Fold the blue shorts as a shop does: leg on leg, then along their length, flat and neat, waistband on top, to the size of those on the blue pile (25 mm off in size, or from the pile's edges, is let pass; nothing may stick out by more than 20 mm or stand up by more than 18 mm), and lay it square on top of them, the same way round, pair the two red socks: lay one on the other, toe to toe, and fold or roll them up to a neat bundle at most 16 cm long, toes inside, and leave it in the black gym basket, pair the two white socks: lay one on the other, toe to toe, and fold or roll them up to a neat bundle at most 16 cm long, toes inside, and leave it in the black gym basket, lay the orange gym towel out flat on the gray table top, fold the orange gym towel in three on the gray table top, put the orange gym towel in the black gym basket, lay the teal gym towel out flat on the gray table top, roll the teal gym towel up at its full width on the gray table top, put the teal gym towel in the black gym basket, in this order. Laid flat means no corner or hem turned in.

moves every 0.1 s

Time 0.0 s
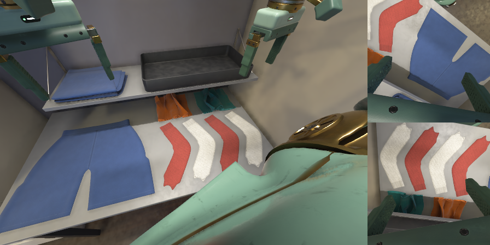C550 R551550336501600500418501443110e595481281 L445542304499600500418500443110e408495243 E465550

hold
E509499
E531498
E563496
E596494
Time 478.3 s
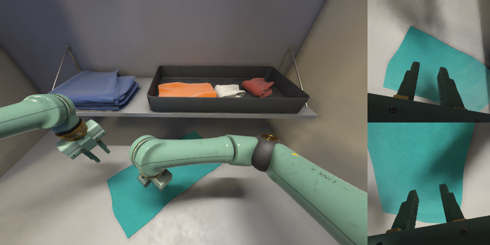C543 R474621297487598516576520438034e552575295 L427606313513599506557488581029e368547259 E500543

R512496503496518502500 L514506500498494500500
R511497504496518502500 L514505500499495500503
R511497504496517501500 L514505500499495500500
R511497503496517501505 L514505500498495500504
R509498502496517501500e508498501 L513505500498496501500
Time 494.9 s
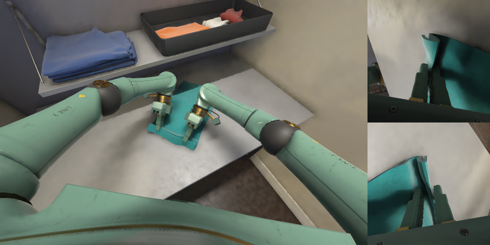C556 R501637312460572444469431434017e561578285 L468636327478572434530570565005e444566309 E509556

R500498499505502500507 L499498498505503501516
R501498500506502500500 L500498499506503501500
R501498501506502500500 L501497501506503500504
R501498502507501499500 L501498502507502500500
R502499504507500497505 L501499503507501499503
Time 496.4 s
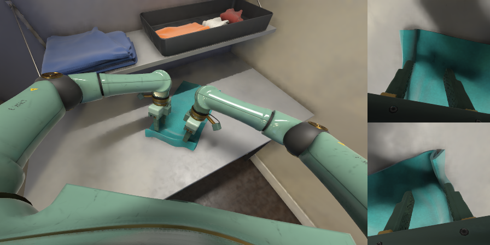C556 R503635315472594482459471413054e576577283 L470635331487596473540530587053e419560309 E509556

R498498497508500496500 L499498497508499496500
R499497497507500496505 L499498497507500497505
R499497497507500497500 L498498497507500497500
R499498497507500498504 L498497496507500497505
R498498496506500497500 L499497496506500497500
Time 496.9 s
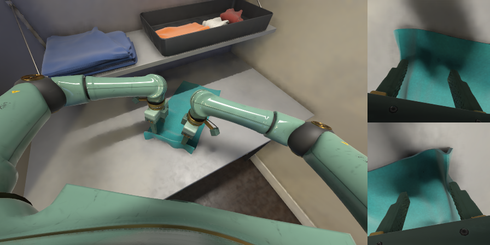C556 R502634314478597495458486410063e578577283 L469633329493599487541515590063e410560306 E509556

R498497496505500497503 L499498496505500497503
R498497497504500498500 L498498496505500498500
R499498497504500498500 L499498497504500498500
hold
L500499499
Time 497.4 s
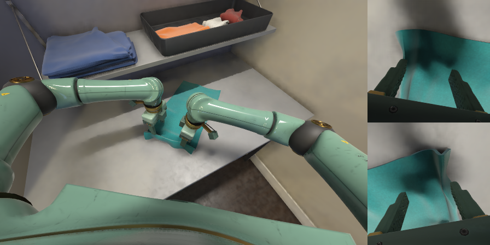C556 R501633312482598501458493410066e578576283 L469633328497600493542507591066e406560304 E509556

hold
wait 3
R499498497 L499498497501500499500
R498497495501500499500 L498496495501500498500
R498496494502500498500 L496496493501500497500
R497496493501499497497 L496497492501500496497
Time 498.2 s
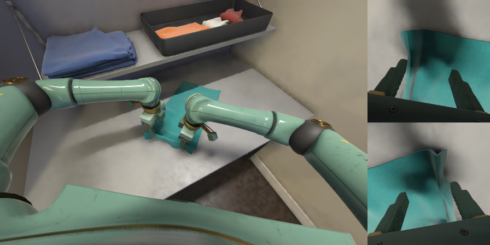C556 R501632311483598503458495410066e577575284 L468632326500600495542505591066e403560302 E509556

R496497492501499497497 L496497492501500496500
R496499491502500497500 L497498492501500496500
R496501490 L496501490
R495502489501500499495 L495503489500500498495
R496505490 L496505490501500499500
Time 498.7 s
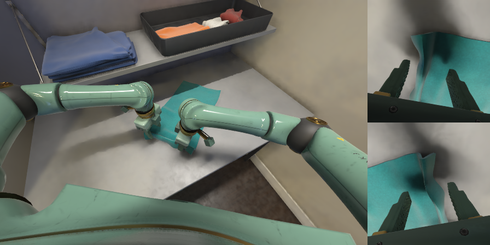C556 R498632306487599505458499409058e575575285 L465632321506600496542501591058e396560298 E509556

R496508492501500500500 L497507492
R498509495 L498509495
R500508498500500500497 L499509498500500500497
R500508499 L499509499
R500508500 L500508499
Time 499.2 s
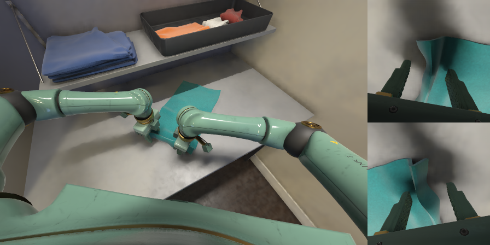C556 R497637303487599506458500409055e574578283 L464637319506600497542501591055e395563297 E509556

R500508499 L500507499
R500507499 L500506499
R500504500 L500504499
R500501500
hold
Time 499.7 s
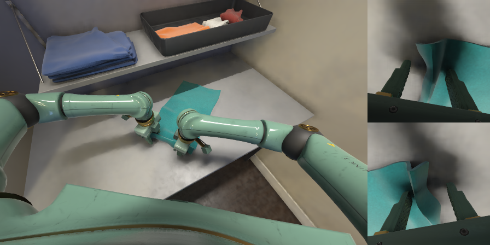C556 R497640303487599506458500409055e574579282 L464639318506600497542501591055e396564296 E509556

hold
R500499500500500500494 L500499501501500499494
R500500500500500500488 L500500501501500499488
R501500500 L500500501
R501500500500500499492 L501499501500500500492
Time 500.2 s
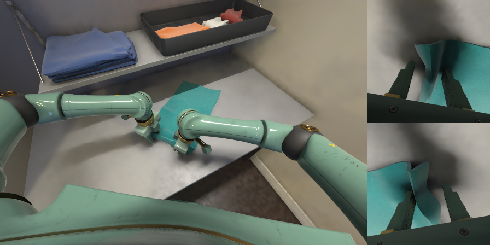C556 R497640304487599506458500409035e574579282 L464640319507600498542499591035e396564296 E509556

hold
R500499500
R500499500 L500500500
R500499500501500500492 L500500500500500500492
R500500500
